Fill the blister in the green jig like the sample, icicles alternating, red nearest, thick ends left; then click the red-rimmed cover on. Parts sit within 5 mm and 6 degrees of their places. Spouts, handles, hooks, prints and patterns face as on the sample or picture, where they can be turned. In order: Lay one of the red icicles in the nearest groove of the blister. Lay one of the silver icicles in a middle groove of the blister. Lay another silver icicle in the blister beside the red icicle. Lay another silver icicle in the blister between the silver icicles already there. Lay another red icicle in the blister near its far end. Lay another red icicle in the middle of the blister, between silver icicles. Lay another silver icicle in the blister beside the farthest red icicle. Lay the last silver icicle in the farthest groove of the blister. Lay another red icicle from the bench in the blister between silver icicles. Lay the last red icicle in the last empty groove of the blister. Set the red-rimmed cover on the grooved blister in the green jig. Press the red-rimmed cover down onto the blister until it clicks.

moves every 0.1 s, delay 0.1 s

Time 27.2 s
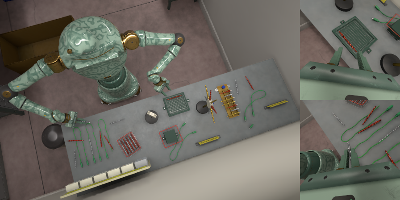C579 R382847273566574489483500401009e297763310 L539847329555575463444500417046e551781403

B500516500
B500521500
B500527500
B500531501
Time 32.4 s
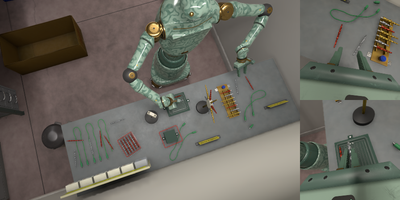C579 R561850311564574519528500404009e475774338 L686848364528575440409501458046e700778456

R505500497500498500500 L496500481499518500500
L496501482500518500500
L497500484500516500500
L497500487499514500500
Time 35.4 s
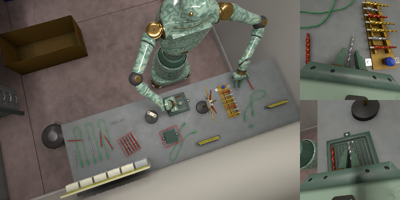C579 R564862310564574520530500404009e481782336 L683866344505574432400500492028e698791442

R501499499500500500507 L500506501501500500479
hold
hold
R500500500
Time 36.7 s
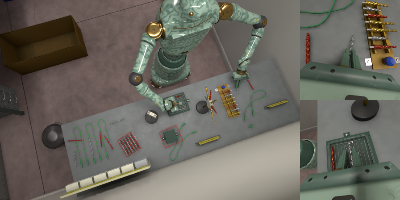C579 R564862310564574520530500404016e481782336 L683866344505573432400500492007e698791443

hold
R501497500 L500502500
R501494500 L500498501
R499489502 L500490503501496500500
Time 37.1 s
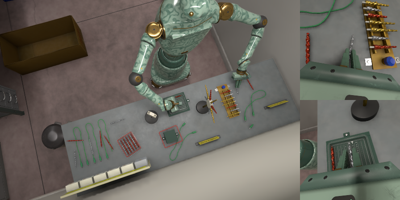C579 R564861310564574520530500404016e481782336 L683866344505574433400500492007e698791443

R497485507499501500500 L501481506501493500500
R494482516499503500500 L500473511501489500500
R491481524500505501531 L500471514500485500500
R486482534500507501500e474475510 L501473517500482500500
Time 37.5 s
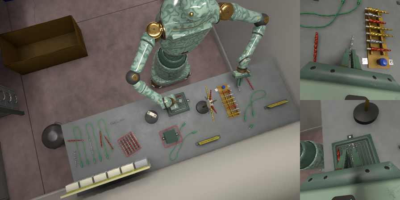C579 R562854316564575517526500403025e474775338 L683856348516575435403500477007e699787446

R484483541500508501500e472473513 L501476520501480501500
R485486542500508501500e473480515 L501481524501480501500
R487489537500507501500e477490515 L502487528500480500500
R490493527501505500500e482498513 L503494531501480500500
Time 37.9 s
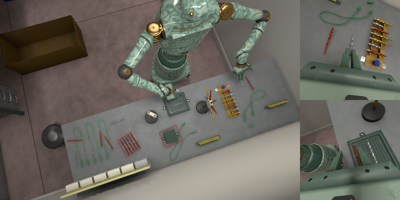C579 R556848332565576509515499401047e463767344 L684848358532575442413500451007e700784450

R494496517501503500500e487500509 L503498533501480500500
R497498508 L503499535501480500500
L503500535501480500500
R500500501 L503500531501482501500
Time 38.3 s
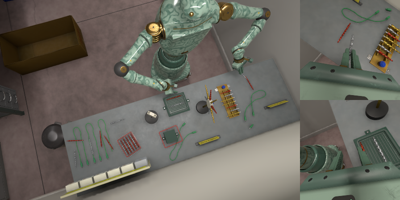C579 R555847337565576507512500401047e460767347 L685847370546575453428500431007e700784452

L503500527501485501500
L502500520500489500500
L501501513500493500500
L500501506501496500500
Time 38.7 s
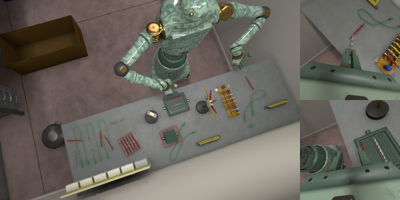C579 R555847337565576508512500401047e460767347 L686847380553576462443499418007e700783455

hold
hold
hold
hold
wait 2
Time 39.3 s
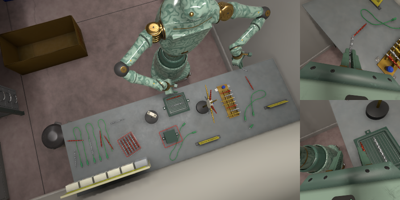C579 R555847337565576508512500401047e460767347 L686847381554576464445500417007e700783455

R499500501
hold
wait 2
B500499500
B500495500
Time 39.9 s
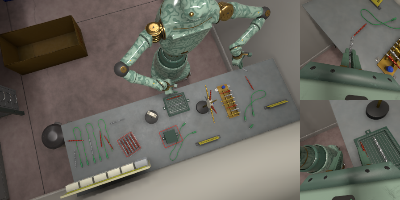C579 R554847337565576508512500401047e460767347 L686847381554576464445500417007e700783454

B500489500
B500483499
B500478499
B500473499
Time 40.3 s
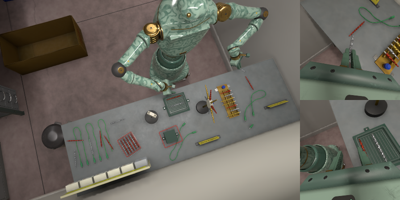C579 R549847335565576508512500401047e456767346 L681847379554576464445500417007e696783453

B500467499
B500462499
B500458499
B500453499
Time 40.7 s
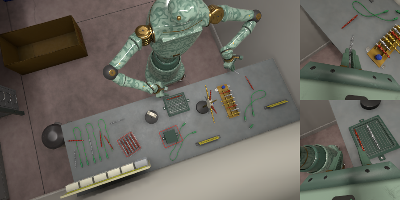C579 R533847330565576507512500401047e439767341 L666847373554576464444500417007e679783447

B500449498
B500446498
B500443498
B500439498
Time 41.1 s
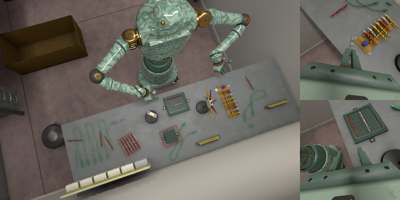C579 R515847324565576507511500401047e423767336 L647847367554576464444500417007e664783441

B501438498
B501436498
B500435498
B500435498
